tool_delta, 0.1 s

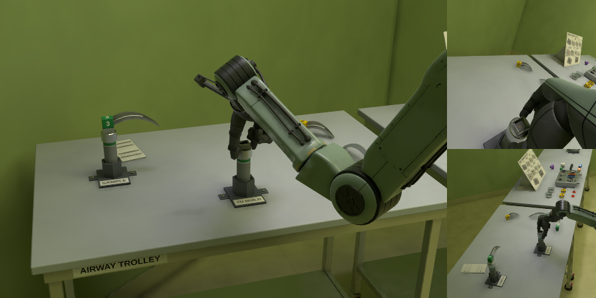R 46 569 1269, -19 97 16, 66 0 75, 30, tips 19 22 148, 20 90 150, 8 53 86, -14 50 76. Base. Camera 697, 0 41 91, 100 1 0

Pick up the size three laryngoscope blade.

R504500484500500500501t500500500i500500500m500499503r500499503 B500500500
